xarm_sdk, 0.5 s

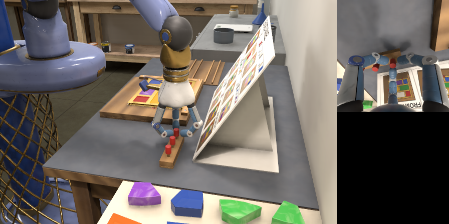R 571 -259 28, 0 0 -100, 70 72 0, 22, tips 0 -18 132, 17 9 132, -16 10 133. Base. Camera 739 -929 435, -24 86 -45, 97 26 -2
arm.set_servo_cartesian([571.4, -259.0, 28.1, -179.9, -0.1, 135.7])
arm.set_gripper_position(130)
arm.move_thumb(0.0, -18.5, 132.5)
arm.move_index(16.8, 9.2, 132.4)
arm.move_middle(-16.5, 9.6, 132.7)
base.move(0.0, 0.0, 0.0)

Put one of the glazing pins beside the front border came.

arm.set_servo_cartesian([571.5, -259.0, 28.1, -179.9, -0.1, 135.7])
arm.set_gripper_position(43)
arm.move_thumb(0.0, -11.0, 132.4)
arm.move_index(10.0, 5.8, 132.4)
arm.move_middle(-10.5, 6.0, 132.8)
base.move(0.0, 0.2, 0.0)
